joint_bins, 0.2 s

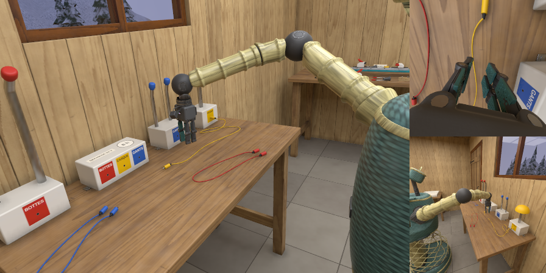R joints 125 37 48 87 -60 -75 -29, 837 -261 89, 1 1 -100, 90 -43 0, 30. Torso joints 467. Base. Camera 228 679 548, 45 -81 -38, -89 -46 -8

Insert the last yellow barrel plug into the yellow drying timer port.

119 113 136 120 130 129 108 69 127 128 128 128
